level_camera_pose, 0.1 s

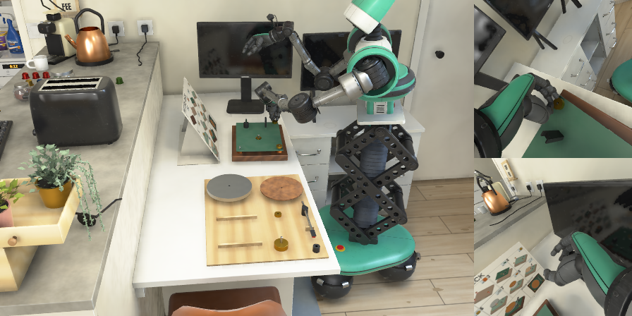R 37 654 2194, -68 64 -36, -47 0 88, 20, tips 14 23 124, 15 71 126, 7 44 74, -10 40 66, -22 39 59. L 165 962 2076, -1 100 3, -48 2 -88, 0, tips 5 -47 117, 24 -63 124, 6 -57 123, -11 -43 56, -22 -42 51. Base. Camera 1034, -1 49 87, 100 2 0
R509663798432564464453500588020t500500500i500500500m500500500r500500500l500500500 L541741769499600503452502412000t500500500i500500500m500500500r500500500l500500500 B500500500

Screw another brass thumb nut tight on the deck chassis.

R509663798432564464453499588020r500500499l500500499 L542741768499600502437501422000t510497501i499511498m500505499l501500500
